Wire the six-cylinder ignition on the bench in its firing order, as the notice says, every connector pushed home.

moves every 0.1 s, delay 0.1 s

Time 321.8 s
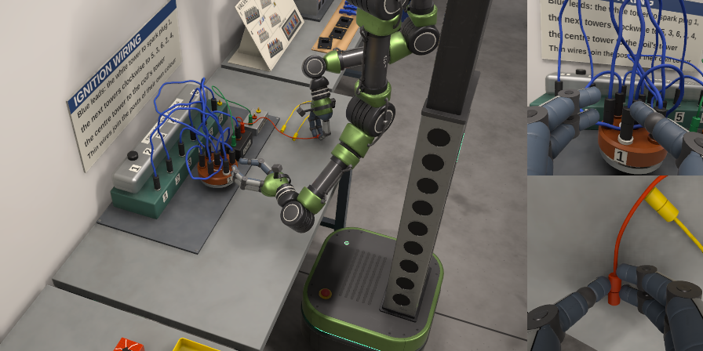C543 R549848674498600503457496590006t500488645i512510647m488510647e624770699 L486821602413484546547500588028t500523646i512478647m488478647e575771600

hold
R501496500
hold
hold
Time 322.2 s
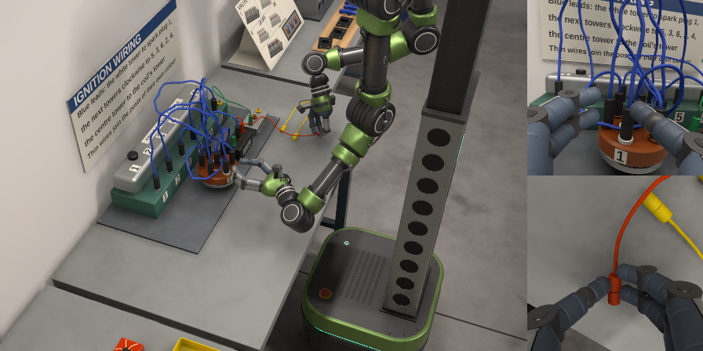C543 R548846673499600503457496590006t500487645i512510647m488510647e625770699 L486821602413484546547500588028t500523646i512478647m488478647e575771600

hold
R500497501500501503500
R499494502499502506500
R498489503498503511500
R497485504498504515500
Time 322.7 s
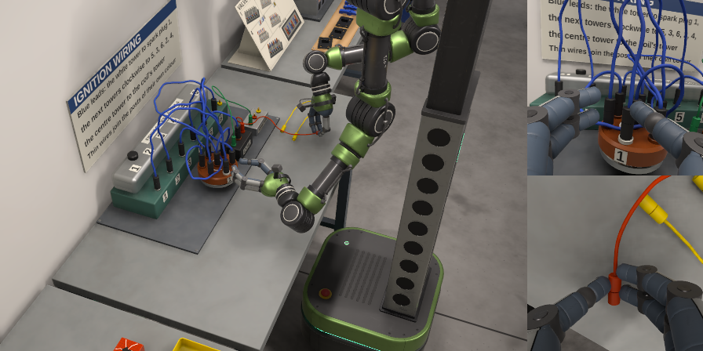C543 R548845674495600503458495591006t500487645i512510647m488510647e626770699 L486821602413484546547500588028t500523646i512478647m488478647e575771600

R496480505497506519500
R495477506497506522500
R494475507496506523500
R493474507497506523500
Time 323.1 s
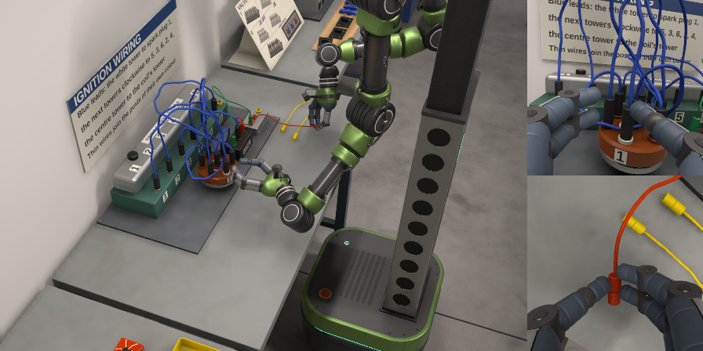C543 R546838675475597501465490593006t500487645i512510647m488510647e637767700 L486821602413484546547500588028t500523646i512478647m488478647e575771600

R492475507497507523500
R492476507497507523500
R491478507497507523500
R491479508497507523500
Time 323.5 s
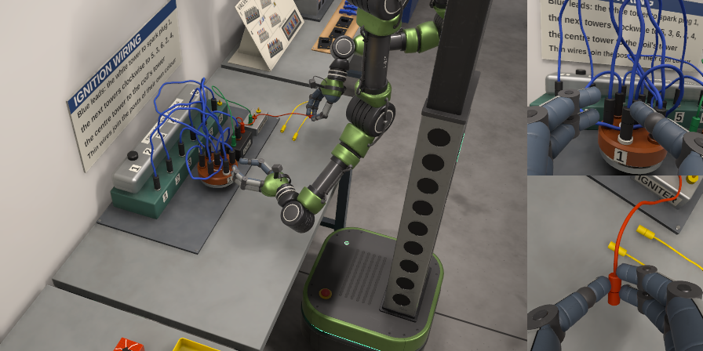C543 R543830677451587500475486596006t500487645i512510647m488510647e648763700 L486821602413484546547500588028t500523646i512478647m488478647e575771600

R491481508497507523500
R490481508498507523500
R489482508498508523500
R488481508498508523500
